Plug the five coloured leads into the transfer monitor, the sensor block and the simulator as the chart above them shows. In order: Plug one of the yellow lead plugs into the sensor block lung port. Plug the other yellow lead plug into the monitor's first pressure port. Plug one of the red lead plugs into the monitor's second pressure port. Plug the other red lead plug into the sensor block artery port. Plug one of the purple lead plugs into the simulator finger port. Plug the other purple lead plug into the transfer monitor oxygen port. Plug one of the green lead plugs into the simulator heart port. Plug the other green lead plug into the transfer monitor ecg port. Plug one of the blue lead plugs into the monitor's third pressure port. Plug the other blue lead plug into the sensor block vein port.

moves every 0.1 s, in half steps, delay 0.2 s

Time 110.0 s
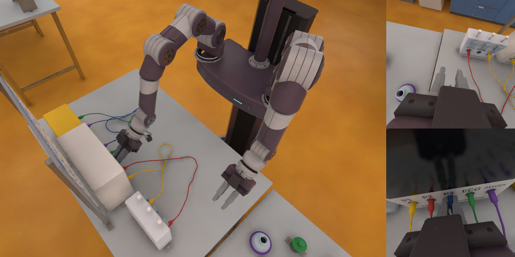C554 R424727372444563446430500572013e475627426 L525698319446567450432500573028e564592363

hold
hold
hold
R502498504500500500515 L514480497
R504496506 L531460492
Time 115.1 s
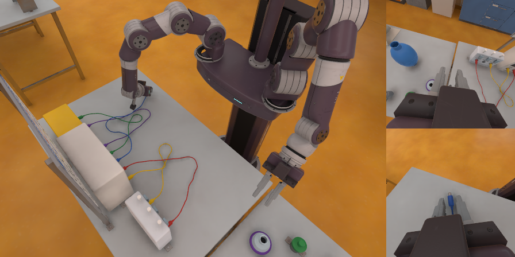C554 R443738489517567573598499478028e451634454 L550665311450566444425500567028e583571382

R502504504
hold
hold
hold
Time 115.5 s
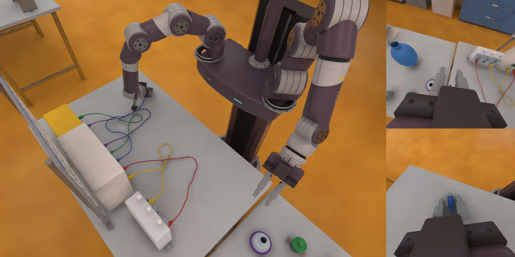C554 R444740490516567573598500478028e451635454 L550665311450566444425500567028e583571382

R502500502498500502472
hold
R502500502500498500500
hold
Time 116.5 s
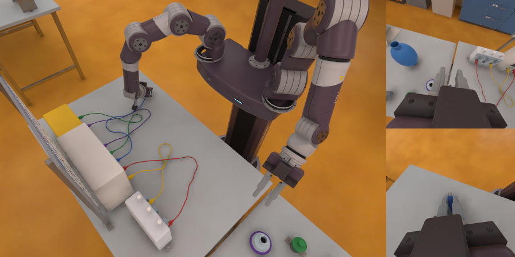C554 R443740490515567572598500479013e451635454 L550665311450566444425500567028e583571382

R506426470500484500500
R509416452500466500500
R515424425502454500500
R520442401502446500500
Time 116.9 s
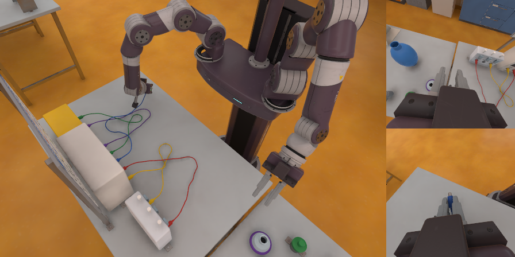C554 R445727484505568573600501492013e457621449 L550665311450566444425500567028e583571382

R525468387502444498500
R526486379500446498500
R526496375500444498500
R526498375498444500500
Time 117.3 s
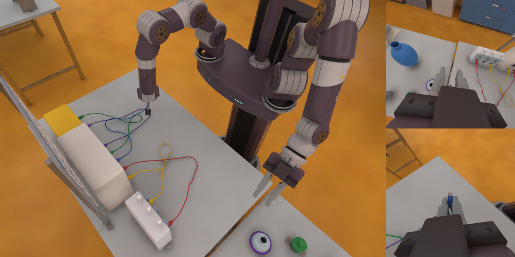C554 R450718460476567570595500532013e474613431 L550665311450566444425500567028e583571382

R528498374498444500500
R528498374500444498500
R528498372500444498500
R528498370498442500500
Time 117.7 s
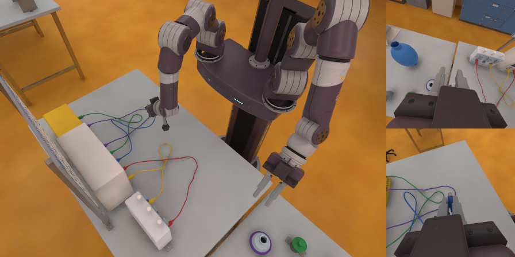C554 R455718433450567555574500568013e492613418 L550665311450566444425500567028e583571382

R530498370498442500500
R532498370498442500500
R532498368498442498500
R532498368500442498500
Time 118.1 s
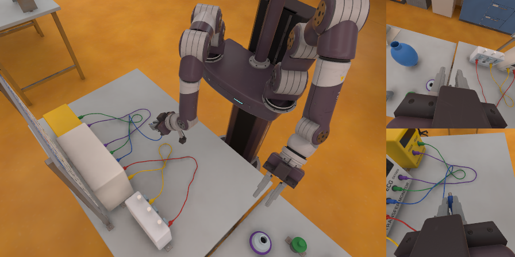C554 R462717405432567530540500592013e507614411 L550665310450566444425500567028e583571382

R535498366498442500500
R537498364498442500500
R539496364498442500500
R538496368498440500500
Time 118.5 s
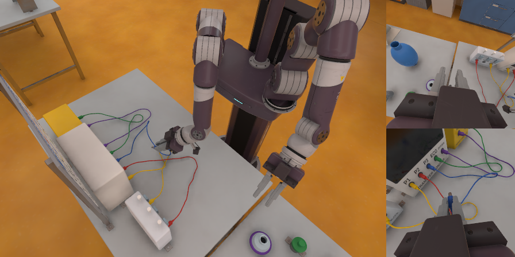C554 R471717373426567496494499600013e515617408 L550665310450566444425500567028e583571382

R540496366498440498500
R538496368498442498500
R532496372498444500500
R523498383498448500500
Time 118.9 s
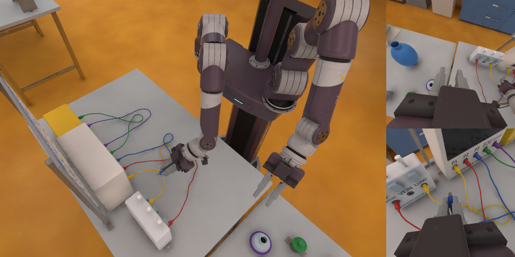C554 R478717348433568470459499591013e518621405 L550665311450566444425500567028e583571382

R510500406498458500500
R496500432498470500500
R490498461
R491498481498494498500
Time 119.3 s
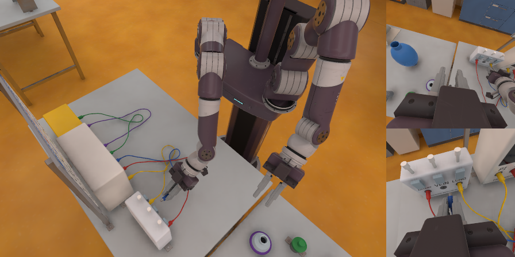C554 R480717328444567452434499575013e516628403 L550665310450566444425500567028e583571382

R492498494
R496500498
R498498500
hold
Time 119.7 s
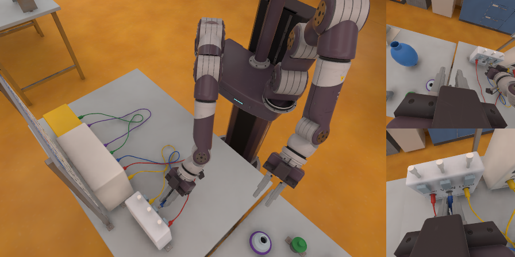C554 R479717325446567450432500573013e514629402 L550665311450566444425500567028e583571382

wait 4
R500498504
hold
hold
R500512502498500502500
R500526500
R498536498498498502500
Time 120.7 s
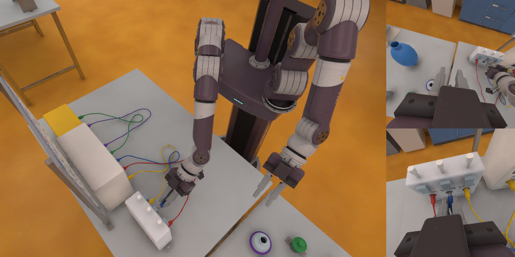C554 R479717325446567450432500573013e514630402 L550665311450566444425500567028e583571382

R496536494498498502500
R494526494
R493512492
R490504493
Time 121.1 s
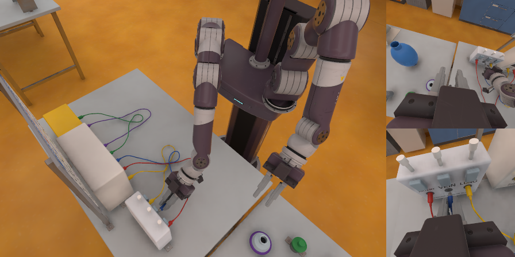C554 R478725323445566449432500573013e514638401 L550665310450566444425500567028e583571382

R490500495
R490496493
R492498494
R488498495
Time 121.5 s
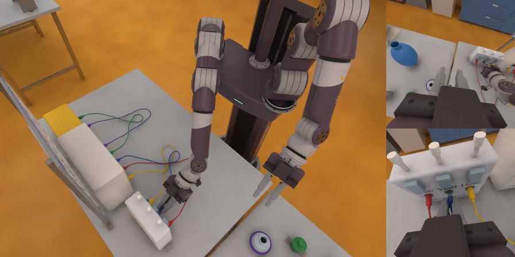C554 R476726321445566448432500573013e513641401 L550665311450566444425500567028e583571382

R486498493
R486498493
R486498493
R485498491
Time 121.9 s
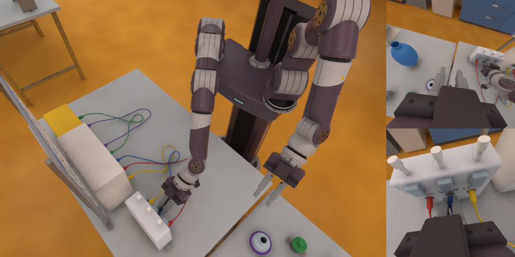C554 R475726320446566449431500573013e512642400 L550665311450566444425500567028e583571382

R483498491
hold
hold
R496498502
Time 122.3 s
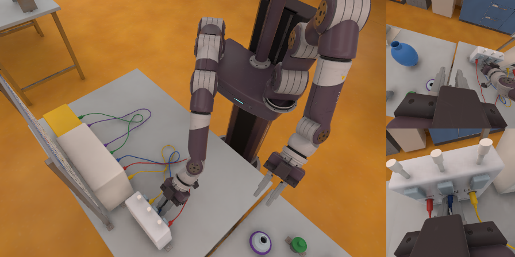C554 R474726319446567449431500572013e511643400 L550665311450566444425500567028e583571382

R500498506
R501498508
hold
hold
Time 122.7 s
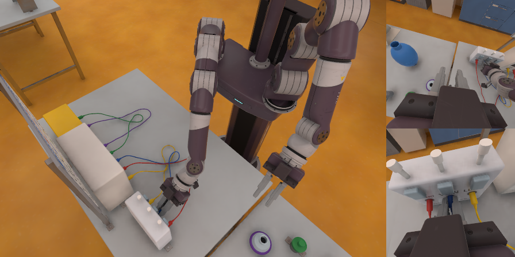C554 R474726319445566448431500573013e512642400 L550666310450566444425500567028e583571382

R502496504500500500500
hold
hold
hold
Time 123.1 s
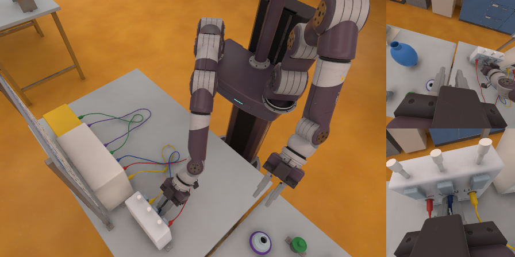C554 R474726319445566448431500572013e512642400 L550665310450566444425500567028e583570382

R502496504500500500515
hold
hold
R500498504
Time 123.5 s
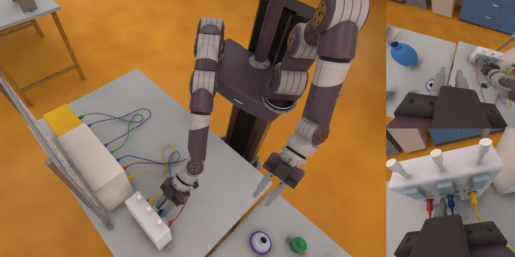C554 R474726319446566448431500572028e512642400 L550665311450566444425500567028e583570382

R500498504
R507488512
R519472521
R532456534500502502500
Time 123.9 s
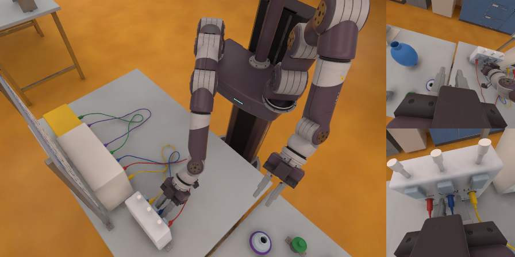C554 R475725321446566448431500572028e512640401 L550666310450566444425500567028e583571382

R543446543
R555438554
R562436560
R566436564
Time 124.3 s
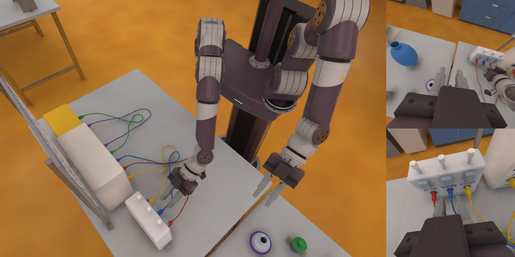C554 R484715328445565448431500573028e518625404 L550665310450566444425500567028e583571382

R566440564
R562448560
R553458551
R540466541
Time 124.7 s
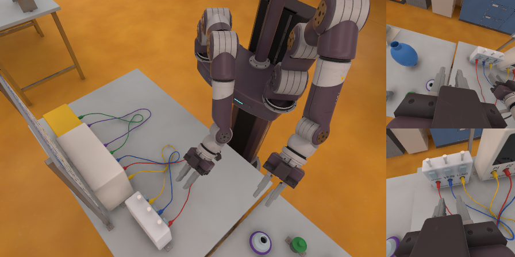C554 R499702342445565448431500573028e527609411 L550665311450566444425500567028e583571382

R526476530
R515486519
hold
R502498502500500500500
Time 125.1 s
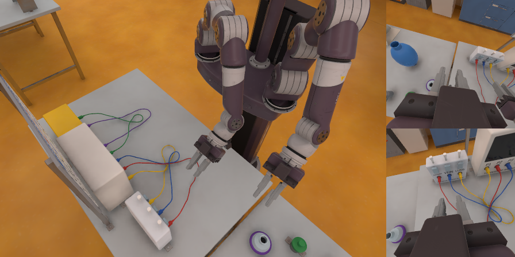C554 R504698347445566448432500573028e531603415 L550665311450566444425500567028e583571382

hold
hold
R500498504
hold
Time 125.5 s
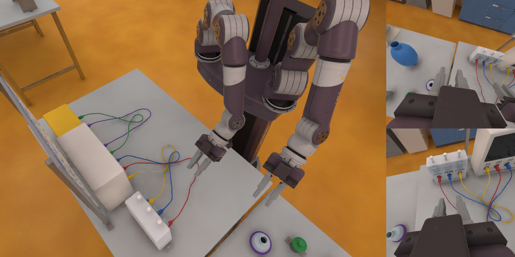C554 R504698347445566448431500573028e531603415 L550665310450566444425500567028e583571382

hold
hold
hold
hold
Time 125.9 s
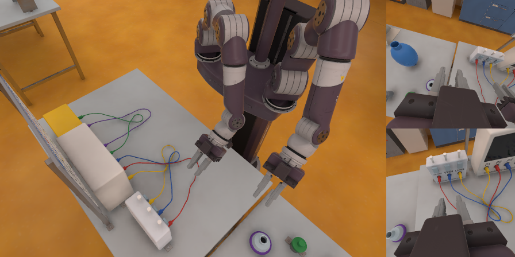C554 R504698347445566449432500573028e531603415 L550665311450566444425500567028e583571382

hold
hold
hold
hold
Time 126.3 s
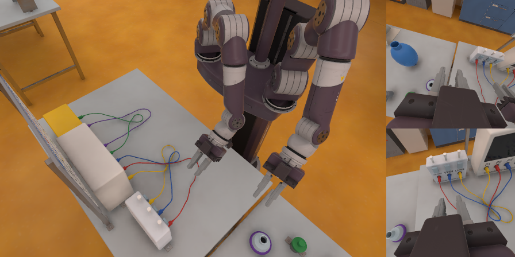C554 R504698347445566449431500573028e531603415 L550665311450566444425500567028e583571382

done
